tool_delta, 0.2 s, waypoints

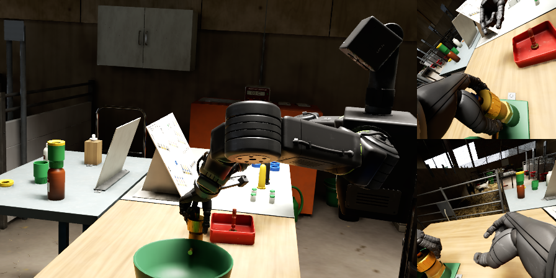R 24 378 1301, -28 57 -77, -94 0 35, 19, tips 13 17 105, 13 62 106, 5 37 62, -9 34 55, -18 33 50. L 0 431 1120, 1 100 0, 54 -1 -84, 53, tips 13 -7 104, 20 -72 105, 5 -72 105, -8 -34 55, -18 -32 50. Base. Camera 1339, 1 18 98, 100 -6 0

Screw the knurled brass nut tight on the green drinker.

R500500500500500500499t500500500i500500500m500500500l500500500 L497499499501500443499t500500500i500500500m500500500r500500500l500500499 B500500500
